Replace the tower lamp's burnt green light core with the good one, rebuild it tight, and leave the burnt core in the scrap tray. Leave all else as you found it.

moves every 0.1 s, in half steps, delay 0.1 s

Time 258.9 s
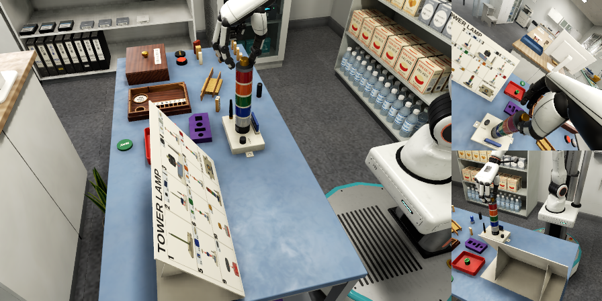C546 R508603437496600499401496484038t518532678i533591678m509592678r486557594l470556584e638545413

R553496530t501503499
R504498559t498499500
R489504583m499494498
R496502582m498487496
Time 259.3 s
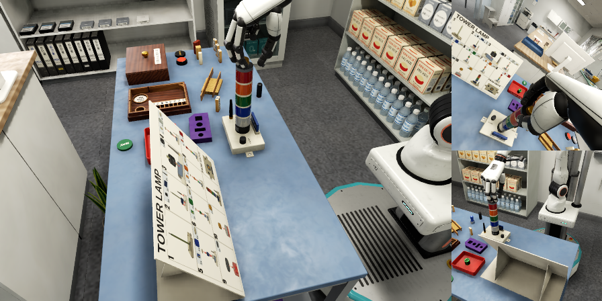C546 R515603442495600499402495483033t522542677i534593679m510601681r486557594l470556584e643544412

R463498542m499490497
R430498494i497486497m500498500
R452500457i499496499m500502501
R500500447i500499500
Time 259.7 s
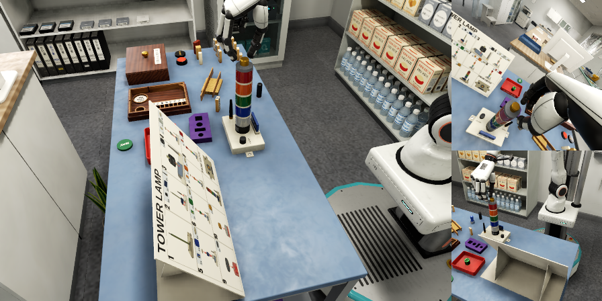C546 R507603448496600499401496484027t522541677i533591678m509589677r486557594l470556584e634546416

R513496441i501501500
R511498436t509502500
R543498452t514510499i500501500
R578496486t509514498
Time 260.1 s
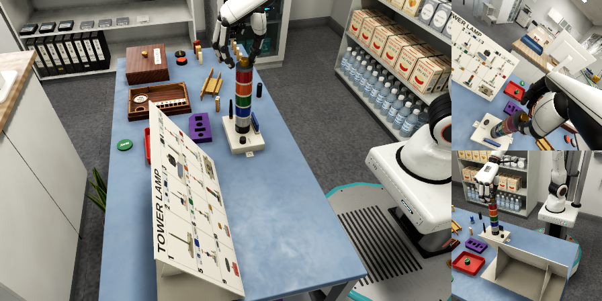C546 R509603436496600499401496484034t520536678i534591678m509592678r486557594l470556584e642544411

R553496530t502504499
R502498558t498500500
R489502583t497498500
R495500583m498487496
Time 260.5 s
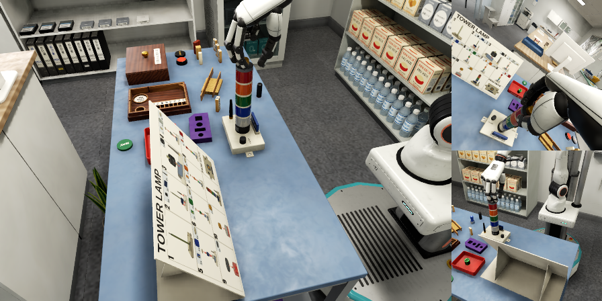C546 R516603439495600499402495483032t524543676i533591678m511602681r486557594l470556584e645544411

R463500542m499490496
R430500494i498486497m500498499
R454500458i500496499m500502500
R498498446i500499500m500503501
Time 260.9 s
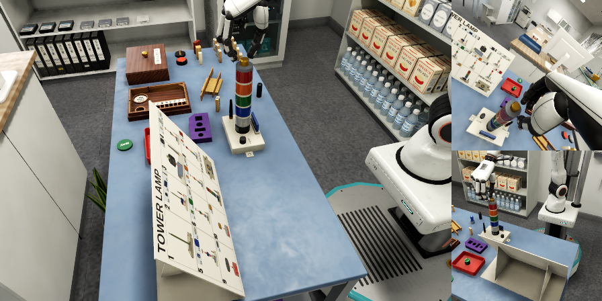C546 R507603448496600499401496484027t522542676i534591678m509589677r486557594l470556584e635546416

R513496441i500501501
R511496436t509502501
R543496452t513510500i500501500
R577496488t509513499
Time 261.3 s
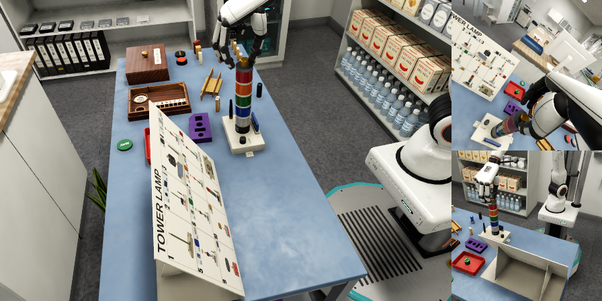C546 R508603438496600499401496484038t517532678i534591678m509592677r486557594l470556584e638545413

R553496530t501503499
R504500555t498500499
R486504550t497498500m499493498
Rm498487497
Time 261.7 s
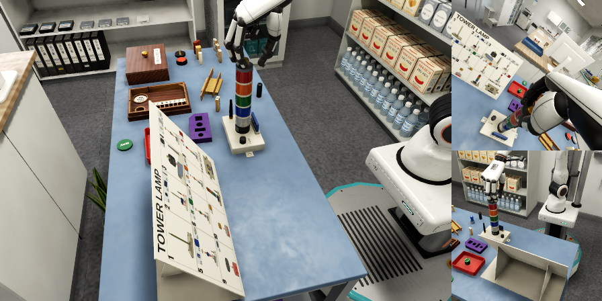C546 R516603439494600499402494483033t523543676i534592678m510602680r486557594l470556584e645544410

Rm499487497
Ri499497500m499487497
R507500505m500487496
Ri499495499m500486495
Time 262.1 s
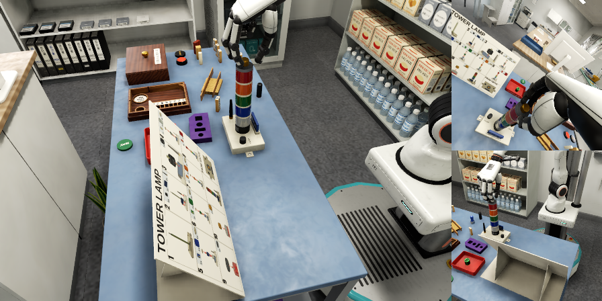C546 R515603442495600499401495484034t522541677i534595679m508597680r486557594l470556584e643544412

R507500509i499494499m500486495
R510500536i499493498m500485494
R507498558i498492498
R468498535i497486497m500492496
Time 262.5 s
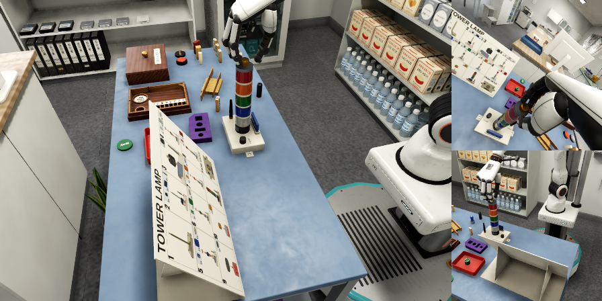C546 R515603446495600499401495484031t522541677i536603680m508585675r486557594l470556584e641545413

R431498492i497482496m500506502
R452500457i499495499m500509504
R500500449i501503501m500509504
R513496441i501505502
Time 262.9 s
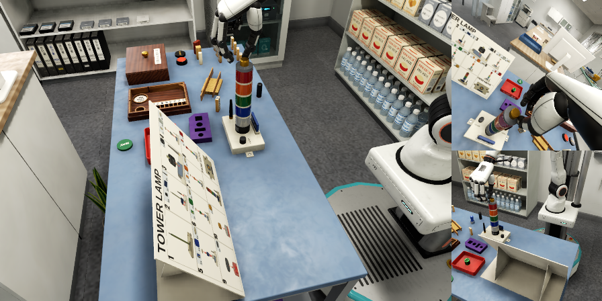C546 R506603445497600500401497484026t516540677i532586677m509589677r486557594l470556584e635546415

R511498436t509503500i501504501
R543500452t514510499i500502500
R577498488t509513498
R553496530t501503500
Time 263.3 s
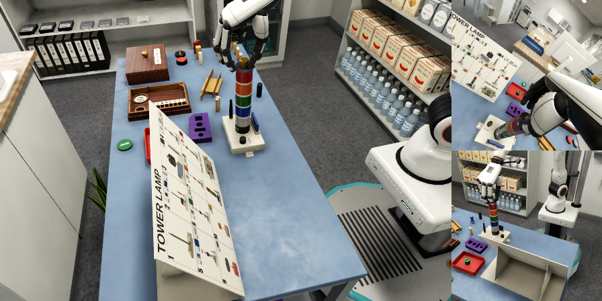C546 R513604435496600500401496484029t523541676i533591678m508592678r486557594l470556584e646544410

R504498559t498499500
R489502583t497498500
R495502583m498487496
R465502543m500489496
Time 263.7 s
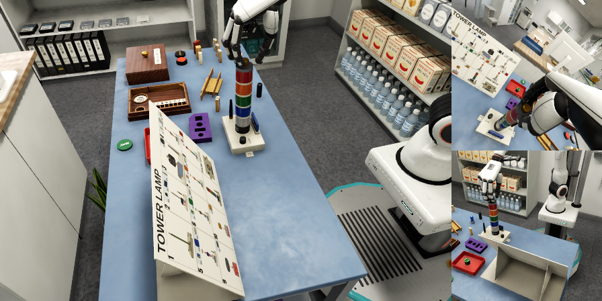C546 R515603446495600499402495483035t522542676i536603680m509594679r486557594l470556584e641545413

R433502492t499500500i498486497m500498499
R452500457i500496499m500502501
R498500448i500500501
R513496441i500501501
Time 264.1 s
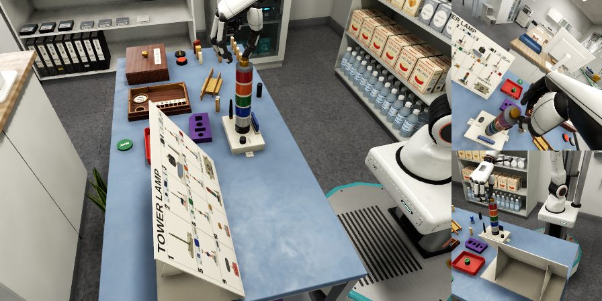C546 R506603445497600499401497484029t516540676i534590677m509591678r486557594l470556584e635546415

R511498436t510503500i500501500
R542498454t514511500
R577496488t508513499
R553496530t501503500
